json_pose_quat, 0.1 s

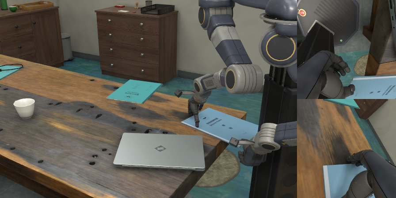R 94 -336 15, -4 2 -100, -9 -100 -2, 96, tips 16 -10 122, 21 106 124, 4 107 125, -13 107 122, -28 104 102. L 9 -46 27, -16 -97 -19, -3 -19 98, 29, tips 15 -25 124, 21 -69 125, 4 -69 125, -12 -69 122, -27 -72 109. Camera 577 923 698, -20 -90 -40, -98 22 -1
{"right": {"position": [0.094, -0.336, 0.015], "rotation": [0.009, -0.999, 0.047, 0.023], "gripper": 0.096, "thumb": [0.016, -0.010, 0.122], "index": [0.021, 0.106, 0.124], "middle": [0.004, 0.107, 0.125], "ring": [-0.013, 0.107, 0.122], "little": [-0.028, 0.104, 0.102]}, "left": {"position": [0.009, -0.046, 0.027], "rotation": [0.634, 0.769, -0.066, -0.052], "gripper": 0.029, "thumb": [0.015, -0.025, 0.124], "index": [0.021, -0.069, 0.125], "middle": [0.004, -0.069, 0.125], "ring": [-0.012, -0.069, 0.122], "little": [-0.027, -0.072, 0.109]}}

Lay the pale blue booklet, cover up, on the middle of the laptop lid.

{"right": {"position": [0.093, -0.334, 0.010], "rotation": [0.013, -0.998, 0.054, 0.023], "gripper": 0.087, "thumb": [0.019, -0.008, 0.123], "index": [0.021, 0.105, 0.125], "middle": [0.003, 0.102, 0.126]}, "left": {"position": [0.002, -0.066, 0.006], "rotation": [0.639, 0.765, -0.062, -0.050], "gripper": 0.030, "thumb": [0.015, -0.024, 0.125]}}
